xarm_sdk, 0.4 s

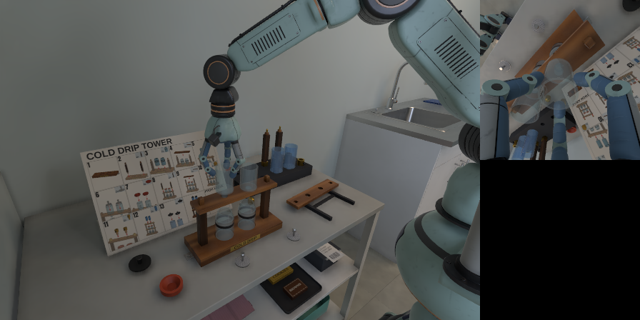R 429 382 248, -1 0 -100, 96 27 -1, 46, tips 0 -32 146, 25 14 146, -28 16 147. Base. Camera -106 705 568, 74 -52 -42, -57 -82 3
arm.set_servo_cartesian([428.9, 382.0, 247.9, -179.2, -0.3, 105.9])
arm.set_gripper_position(275)
arm.move_thumb(0.0, -31.9, 146.3)
arm.move_index(24.9, 14.2, 146.4)
arm.move_middle(-28.3, 15.6, 146.5)
base.move(0.0, 0.0, 0.0)

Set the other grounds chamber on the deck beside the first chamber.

arm.set_servo_cartesian([428.7, 382.2, 237.1, -179.2, -0.6, 105.9])
arm.set_gripper_position(183)
arm.move_thumb(0.0, -20.7, 142.7)
arm.move_index(17.7, 9.0, 144.0)
arm.move_middle(-15.3, 2.7, 140.6)
base.move(0.0, -0.1, 0.0)
